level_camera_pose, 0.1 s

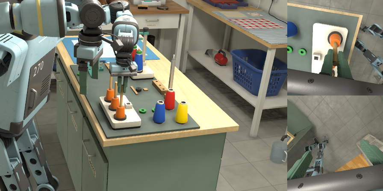R -120 504 1143, 0 100 0, -17 0 -99, 110. L -35 751 1646, 0 100 0, -97 0 -26, 11. Base. Camera 936, 3 42 91, 100 -8 0
R470626536500600500483500401110 L491688662500600500403500474011 B500500500

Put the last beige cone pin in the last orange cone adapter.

L491691662500600501401500483000
